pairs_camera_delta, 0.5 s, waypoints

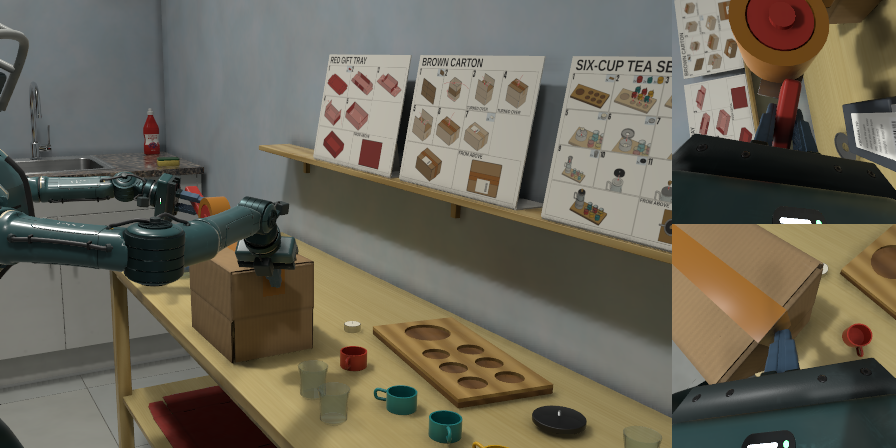R -122 114 1566, 11 62 78, 98 4 -17, 0. L -334 -44 1964, 97 25 -3, -20 84 50, 22. Base. Camera 616, 1 -98 -21

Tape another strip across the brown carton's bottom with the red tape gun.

R: position x=-3 y=+0 z=+3 rotation rx=+0.4 ry=-0.4 rz=+0.1 grip=+2 | L: position x=+29 y=-58 z=-64 rotation rx=+19.4 ry=-1.6 rz=+10.1 grip=-22
